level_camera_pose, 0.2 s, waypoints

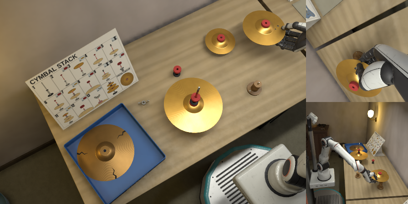R 579 1164 818, -80 15 58, 21 98 4, 0, tips 32 98 148, 30 110 179, 6 104 179, -18 101 173, -39 102 155. Camera 1335, 0 94 35, 100 0 0
R645791455420515558521598504000t500500500i500500500m500500500r500500500l500500500

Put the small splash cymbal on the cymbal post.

R636784446415514551520598506000t501513487i500487499m500495499r500498500l500499500
